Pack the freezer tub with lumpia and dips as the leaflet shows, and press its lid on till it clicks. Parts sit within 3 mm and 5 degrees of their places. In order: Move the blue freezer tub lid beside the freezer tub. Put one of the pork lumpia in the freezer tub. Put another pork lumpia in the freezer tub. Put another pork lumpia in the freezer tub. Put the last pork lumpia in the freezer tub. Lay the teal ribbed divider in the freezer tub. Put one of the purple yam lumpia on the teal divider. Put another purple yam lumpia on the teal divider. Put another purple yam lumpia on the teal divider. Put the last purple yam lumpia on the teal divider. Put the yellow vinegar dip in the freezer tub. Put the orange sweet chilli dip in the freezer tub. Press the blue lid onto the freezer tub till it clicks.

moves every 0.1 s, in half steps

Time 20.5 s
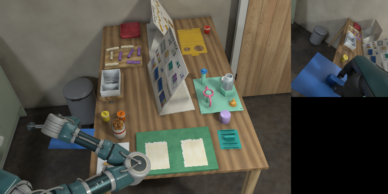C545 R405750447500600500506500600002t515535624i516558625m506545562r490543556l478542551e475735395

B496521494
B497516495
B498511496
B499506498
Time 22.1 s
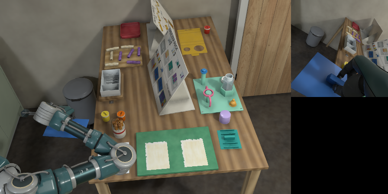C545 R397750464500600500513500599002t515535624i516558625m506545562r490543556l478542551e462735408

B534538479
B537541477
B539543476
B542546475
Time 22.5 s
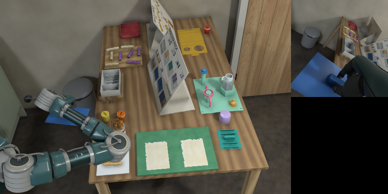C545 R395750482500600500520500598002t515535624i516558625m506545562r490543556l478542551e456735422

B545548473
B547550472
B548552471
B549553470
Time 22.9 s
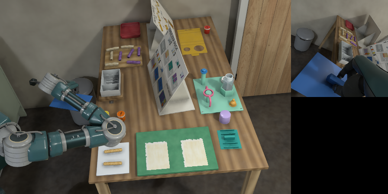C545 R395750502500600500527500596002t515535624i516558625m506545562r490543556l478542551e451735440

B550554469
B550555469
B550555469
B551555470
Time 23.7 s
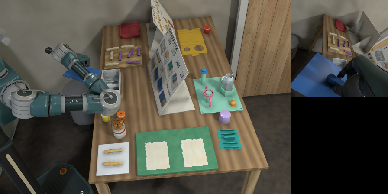C545 R400750553500600500544500590002t515535624i516558625m506545562r490543556l478542551e445735481

B545549473
B543547474
B541545475
B538542477
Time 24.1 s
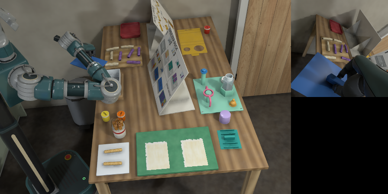C545 R406750577500600500552500585002t515535624i516558625m506545562r490543556l478542551e444735499

B535539479
B532535480
B529532482
B526528484
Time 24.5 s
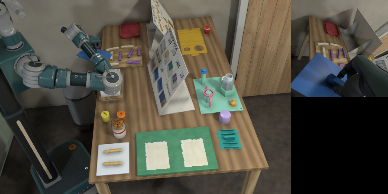C545 R412750593500600500557500582002t515535624i516558625m506545562r490543556l478542551e445735513

B522524486
B518520489
B514516491
B510512494
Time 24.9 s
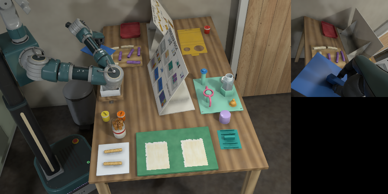C545 R415750602500600500560500580002t515535624i516558625m506545562r490543556l478542551e445735521

B506508496
hold
hold
hold
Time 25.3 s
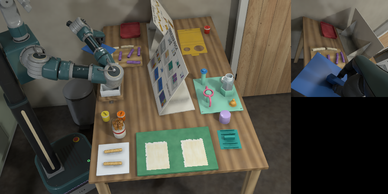C545 R416750604500600500560500580002t515535624i516558625m506545562r490543556l478542551e445735523

hold
hold
R514508489500508500500
R533516471500516500500
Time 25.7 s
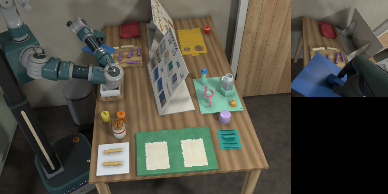C545 R417751603500600500562500578002t515535624i516558625m506545562r490543556l478542551e445735522

R553524454500526500500
R564532442500532500500
R573536438499536498500
R575536437499536498500
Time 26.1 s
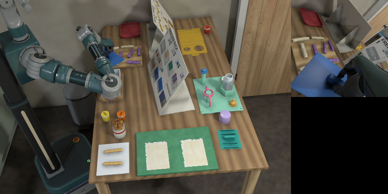C545 R431757592500600500578500563002t515535624i516558625m506545562r490543556l478542551e443738505

R575536439500536500500
R573536438500536500500t501514495e477494422
R575534437499536498500e476490427
R575534437499536498500e476488437
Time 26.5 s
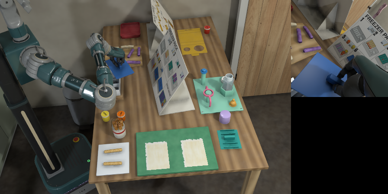C545 R447765578500600500592501540002t515535624i516558625m506545562r490543556l478542551e438737489

R575536439500536500500
R573538438500536500500
R569542442500534497500
R559552449500530497500
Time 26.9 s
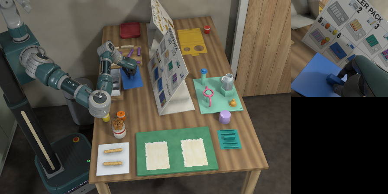C545 R463774565500600500599500515002t515535624i516558625m506545562r490543556l478542551e434736478

R538566468500520500500
R519574485500510500500
R505564496
R497550500
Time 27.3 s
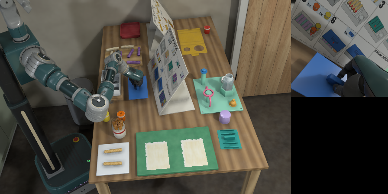C545 R469788560499600500600501505002t515535624i516558625m506545562r490543556l478542551e431740476

R496536501
R497526500t501511497i502489497
R498512501t500504499i500496499
Rt500499500i500501500
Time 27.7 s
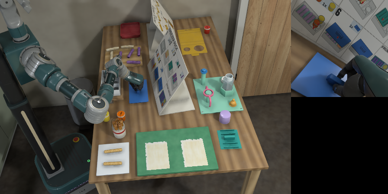C545 R469794560500600500600500505003t515534624i516559626m506545562r490543556l478542551e430742476

Rt500499500
Rt500498500i500502500
Rt501498500i500502500
Rt500495500i499505500m500500502r500499501l500499501
Rt500496500m500497504r500500503
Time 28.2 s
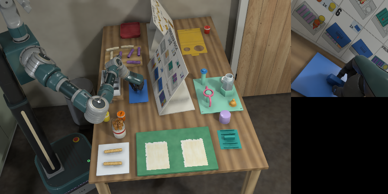C545 R469795560500600500600500505009t515530625i515563626m506545563r490543556l478541551e430742476

Rm500499505r500498506l501498505
Rm500499508r500499504l501499504
Rr500498506l501499506
Rr500499505
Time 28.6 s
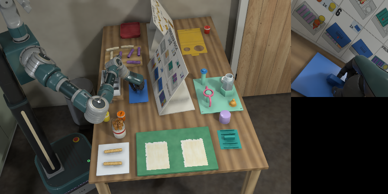C545 R469795560500600500600500505011t515528624i515566626m507543571r490541563l479540557e430742476

R497496500m500500502r500499503l500499504
Rm500500502r500500502l500500502
Rm500500502l500500501
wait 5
R497498500
hold
hold
hold
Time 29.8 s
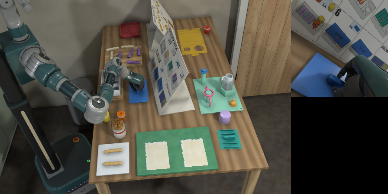C545 R469794560500600500600500505011t515528624i515566626m507543574r490540566l478539559e430742476

R497476500e505484496
R497450500
R495426504500498500500
R492420509500494500500t500498500i500502500
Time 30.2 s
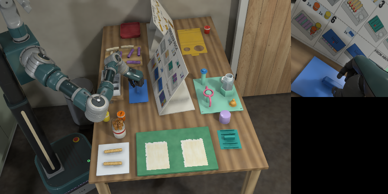C545 R469785560500600500600500506011t515528624i515566626m507543574r490540566l478539559e431738476

R484434522499482498500t500497500i500503500
R474460535499470498500t500497500
R468482543500464500500
R466494544500462500500
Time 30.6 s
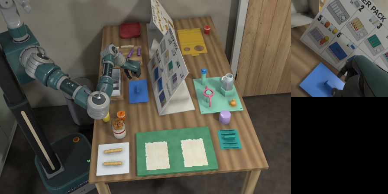C545 R465775566500600500597500524016t515525625i515568626m507544574r490540566l478539559e433736478

R466500544500462500500
R468502543500462500500
R468502543500462500500
R466502544500462500500
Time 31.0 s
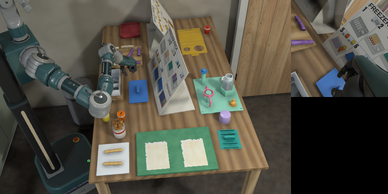C545 R458776576500600499586500551016t515525625i515568626m507544574r490540566l478539559e434738480

R466502544500462500500e508500514
R468502543500462500500
R469500545502462499500
R466502544503462500500
